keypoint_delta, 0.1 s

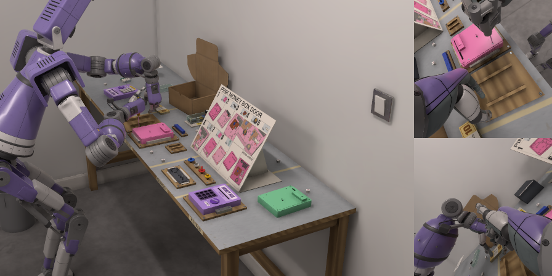R -324 959 2405, -15 -4 99, 98 -9 15, 0, tips 66 95 80, 23 44 59, 5 42 51, -12 41 47. L -282 1053 2502, -30 82 49, -43 -57 70, 18, tips 15 -24 124, 15 -70 125, 7 -43 74, -10 -40 66. Base. Camera 1122, 0 44 90, 100 0 0

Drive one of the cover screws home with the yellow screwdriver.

R499506502504498501505498500t499501500i500504497m500504502r500503499 L500500500498497503502503497t500500500i500501500m500500500r500500499 B500500500
